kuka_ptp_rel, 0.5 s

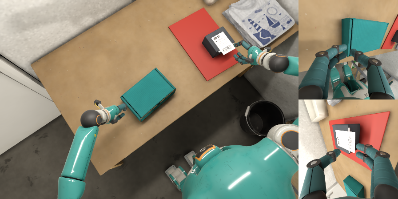R joints 102 122 -112 130 -139 29 67, 446 -466 141, 72 -4 -69, -69 4 -72, 38, tips 0 -28 145, 12 27 146, -12 27 146. L joints 106 74 -93 98 -57 55 -48, 518 167 152, 5 -47 -88, 9 -88 47, 7, tips 0 12 146, 12 -11 147, -12 -11 146. Torso joints 449. Base. Camera 290 181 1112, 20 -15 -97, -58 -81 0

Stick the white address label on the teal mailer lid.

R: PTP_REL {A1 18.18, A2 0.46, A3 -23.23, A4 -0.95, A5 -20.59, A6 -0.58, A7 13.98}
R: GRIP(38.3)
L: PTP_REL {A1 -0.24, A2 -0.16, A3 -0.06, A4 -0.17, A5 0.04, A6 -0.08, A7 -0.14}
L: GRIP(6.2)
SET_torso({t1 0.8})
